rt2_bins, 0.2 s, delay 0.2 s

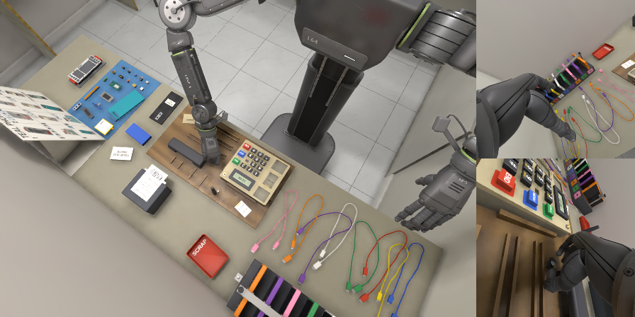R 498 -194 841, 17 -12 -98, 57 82 0, 18, tips 14 18 90, 14 60 92, 5 37 62, -8 34 55, -18 33 50. L 424 331 1208, 0 0 -100, -100 0 0, 81, tips 13 10 103, 18 -89 104, 3 -90 105, -11 -90 102, -24 -88 86. Base. Camera 711 111 1738, -28 -23 -93, -58 81 -3

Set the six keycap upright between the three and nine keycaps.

0 128 128 128 128 128 128 226 128 128 128 128 126 128 128 128 128 128 128 128 128 128 128 128 128 128 128 128 128 0 128 128 128 128 128 128 128 128 128 128 128 128 128 128 128 128 128 128
